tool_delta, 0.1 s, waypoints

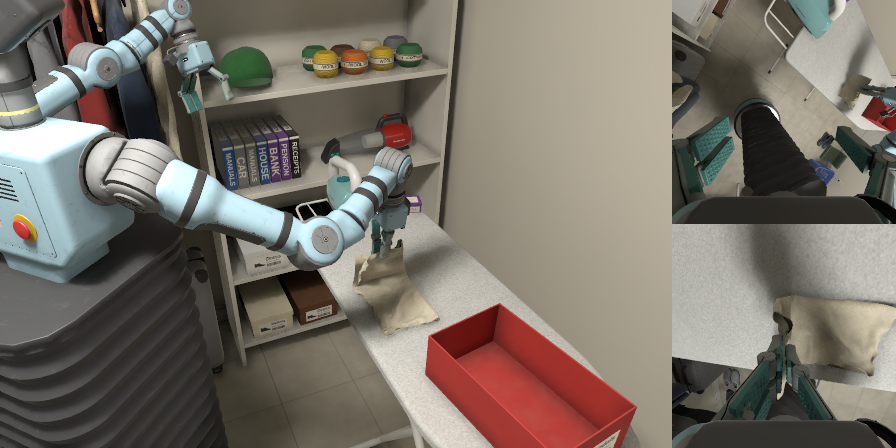R 87 644 950, -6 98 17, 40 18 -90, 2. L -318 389 1230, 28 93 -21, 80 -35 -48, 120. Camera 1624, -1 52 86, 100 3 0

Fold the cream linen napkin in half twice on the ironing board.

R497541488515499503501 L500500500501501500500
